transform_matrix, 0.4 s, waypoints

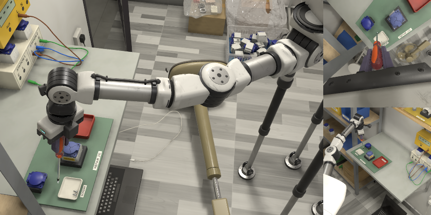R 985 78 223, 23 0 -97, -79 -58 -19, 22. Base. Camera 883 662 1066, -18 -59 -79, -96 29 0
matrix: 0.567 -0.791 0.229 0.985 -0.813 -0.582 0.003 0.078 0.131 -0.189 -0.973 0.223; gripper: 0.022
base: 0.000 0.000 0.000

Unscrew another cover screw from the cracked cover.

matrix: 0.572 -0.800 0.179 0.973 -0.814 -0.580 0.009 0.089 0.097 -0.151 -0.984 0.214; gripper: 0.000
